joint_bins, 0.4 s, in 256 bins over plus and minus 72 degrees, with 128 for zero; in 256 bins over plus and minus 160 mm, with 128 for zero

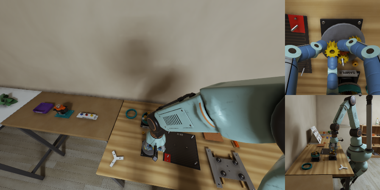R joints -26 6 133 -8 33 -19, 280 147 89, 0 0 -100, 62 79 0, 20, tips 0 -18 146, 16 8 146, -16 9 145. Torso joints 215. Base. Camera 59 210 669, 74 0 -68, 0 -100 0

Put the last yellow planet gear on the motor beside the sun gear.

128 131 129 127 124 129 9 128 128 128 128 128 128 127 129 129 128 128 128 128
